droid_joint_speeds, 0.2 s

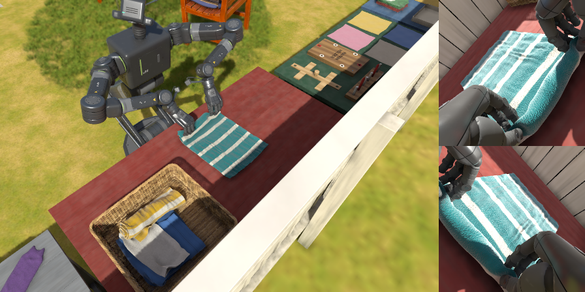R joints 112 42 -109 123 56 -61 73, 484 -96 827, 0 0 -100, 94 34 0, 2, tips 19 40 124, 23 59 126, 4 56 126, -13 50 122, -27 52 109. L joints 112 40 -108 123 55 -62 75, 480 80 827, 0 0 -100, -94 34 0, 2, tips 18 -42 123, 23 -60 126, 3 -58 126, -13 -53 122, -27 -54 109. Torso joints 174. Base. Camera 1262 -702 1951, -41 45 -79, 72 69 2

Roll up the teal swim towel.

[0.16, -0.09, 0.01, -0.41, 0.90, 0.11, -0.56, 1.00, 0.000, 0.000, 0.000, 0.000, 0.000, 0.000, 0.000, 0.000, 0.000, 0.000, 0.000, 0.000, 0.000, 0.000, 0.000, 0.09, -0.09, 0.08, -0.43, 0.87, 0.07, -0.57, 1.00, 0.000, 0.000, 0.000, 0.000, 0.000, 0.000, 0.001, 0.006, 0.001, 0.000, 0.000, 0.000, 0.000, 0.000, 0.000, 0.000, 0.000, 0.000, 0.00]
